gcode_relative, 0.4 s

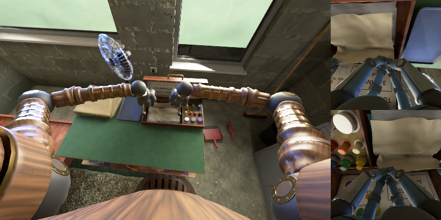R 656 -39 949, 37 9 -92, 63 71 33, 0, tips 0 -10 181, 11 -1 182, -1 10 183, -11 1 184. L 644 149 949, 37 -8 -92, -63 71 -32, 0, tips 0 10 180, 12 4 181, 0 -8 183, -14 -4 182. Camera 105 4 1707, 53 4 -85, 7 -100 0

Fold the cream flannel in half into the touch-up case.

T1 G91 G1 X-14.7 Y0.1 Z-10.4 A0.1 B1.6 C0.0 S0.0
T2 G91 G1 X-14.7 Y-0.4 Z-9.0 A-0.2 B1.8 C0.0 S0.0
